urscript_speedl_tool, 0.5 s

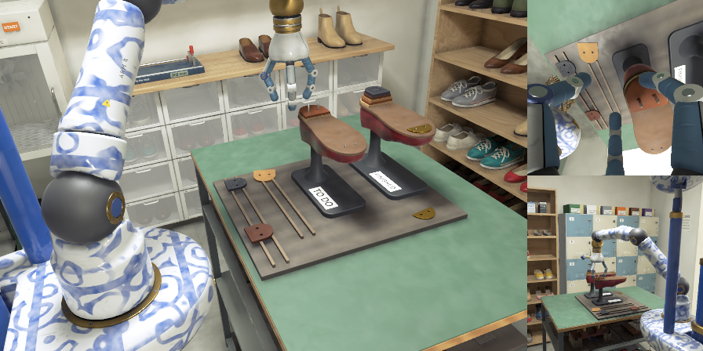R 37 345 943, 0 100 1, 87 0 -50, 66, tips 0 -41 147, 36 20 147, -36 21 147. Base. Camera 566, -4 50 86, 100 7 0

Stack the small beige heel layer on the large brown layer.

speedl(in_tool([-0.041, -0.126, 0.189, 0.00, 0.00, 1.03]), a=5)
rq_move(135)
set_thumb([0.000, 0.000, 0.000])
set_index([0.000, 0.000, 0.000])
set_middle([0.000, 0.000, 0.000])
set_base([0.000, 0.000, 0.000])
